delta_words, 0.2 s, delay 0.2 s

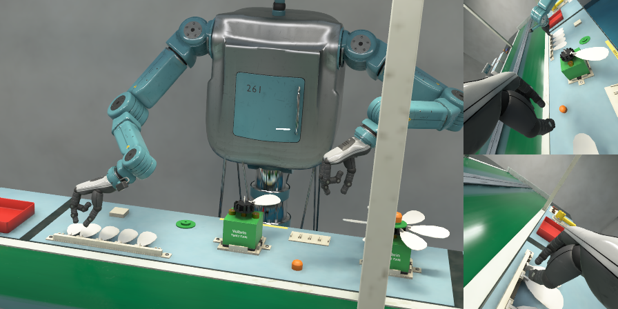R -361 751 1690, -25 96 -13, -94 -21 27, 5, tips 15 32 124, 16 61 126, 6 44 74. L 285 607 1617, 0 100 -1, 97 0 25, 16, tips 15 -25 124, 16 -68 125, 7 -44 74. Base. Camera 810, 1 31 95, 100 -5 0

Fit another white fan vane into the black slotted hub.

R right 1 down 36 cw 1 close 5t501505500i501495499m499500499 L right 0 close 1t500500500i500500500m500500500
